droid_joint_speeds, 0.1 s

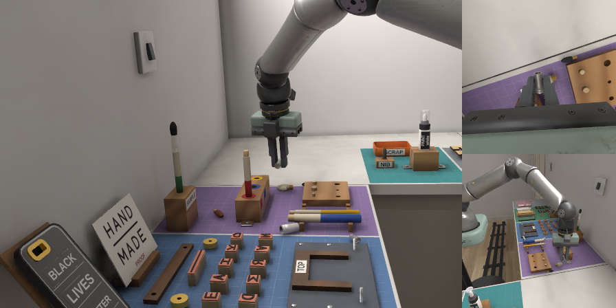R joints 7 60 -47 78 41 56 45, 552 -375 67, -2 -12 -99, -97 25 -1, 13. Torso joints 518. Base. Camera 442 717 374, 20 -95 -25, -98 -19 -7

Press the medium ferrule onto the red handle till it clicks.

[-0.65, -0.33, -0.24, 0.58, -0.41, -0.70, -0.41, 1.00, 0.000, 0.000, 0.000, 0.00]
